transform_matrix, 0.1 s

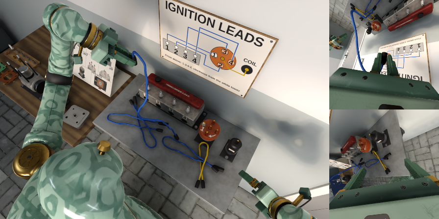R 434 -337 210, 42 48 -77, -4 -84 -55, 110. L 481 186 470, 45 -55 -71, 78 63 0, 16. Base. Camera 160 -168 948, 41 29 -86, 56 -83 -1
right matrix: 0.908 -0.044 0.416 0.434 -0.262 -0.836 0.482 -0.337 0.326 -0.547 -0.771 0.210; gripper: 0.110
left matrix: -0.446 0.776 0.445 0.481 0.553 0.630 -0.545 0.186 -0.704 0.003 -0.710 0.470; gripper: 0.016
base: 0.000 0.000 0.000

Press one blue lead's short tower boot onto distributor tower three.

right matrix: 0.908 -0.044 0.416 0.434 -0.261 -0.836 0.482 -0.338 0.327 -0.547 -0.771 0.210
left matrix: -0.446 0.776 0.446 0.481 0.551 0.630 -0.547 0.186 -0.705 0.002 -0.709 0.470; gripper: 0.000
base: 0.000 0.000 0.001
